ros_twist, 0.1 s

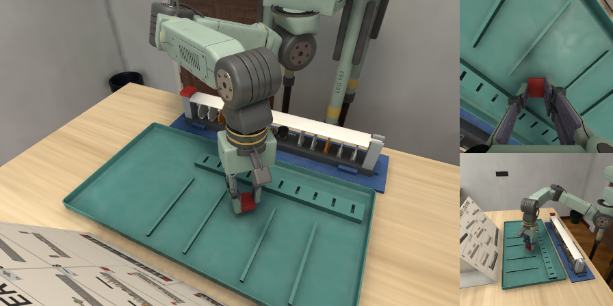R 707 137 41, 0 0 -100, 75 -66 0, 28. Base. Camera 1009 312 468, -61 -42 -67, -55 83 -2

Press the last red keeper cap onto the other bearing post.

twist: {linear: {x: -0.152, y: 0.117, z: 0.104}, angular: {x: 0.00, y: -0.02, z: -0.53}}
gripper: {position: 0.018}
cmd_vel: {linear: {x: 0.000, y: 0.000}, angular: {z: 0.00}}
